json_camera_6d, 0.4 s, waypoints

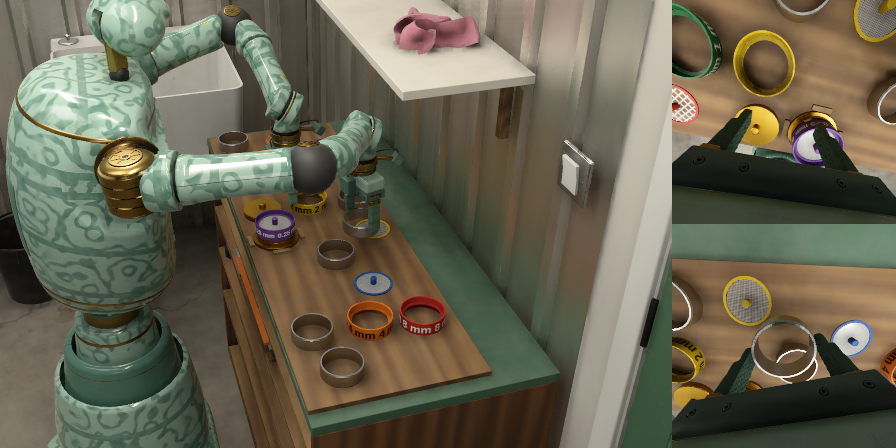R 56 -14 1823, 2 84 54, 53 45 -72, 82. L -112 -83 1923, 0 84 54, 30 51 -80, 86. Base. Camera 1076, 0 -84 -55
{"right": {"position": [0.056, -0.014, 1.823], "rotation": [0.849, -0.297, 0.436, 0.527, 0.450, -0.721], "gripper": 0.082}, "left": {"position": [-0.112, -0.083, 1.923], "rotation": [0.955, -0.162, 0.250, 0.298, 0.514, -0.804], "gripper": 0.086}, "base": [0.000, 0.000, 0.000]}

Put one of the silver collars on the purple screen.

{"right": {"position": [-0.055, -0.042, 1.830], "rotation": [0.849, -0.288, 0.442, 0.528, 0.451, -0.720], "gripper": 0.070}, "left": {"position": [-0.069, -0.161, 2.050], "rotation": [0.955, -0.163, 0.249, 0.298, 0.523, -0.798], "gripper": 0.104}, "base": [0.000, 0.000, 0.001]}
